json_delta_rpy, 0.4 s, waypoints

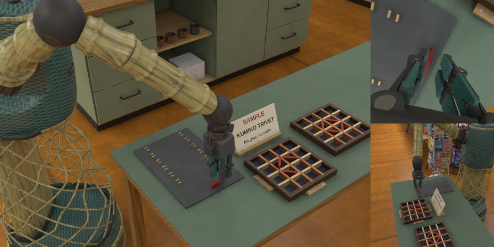R 760 -401 61, 6 -1 -100, 72 -69 5, 23. Base. Camera 747 -1398 982, -7 80 -59, 100 7 -3

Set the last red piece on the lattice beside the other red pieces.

{"arm": {"position": {"x": -6.2, "y": -3.0, "z": -8.4}, "rotation": {"roll": 0.8, "pitch": 2.8, "yaw": -2.0}}}
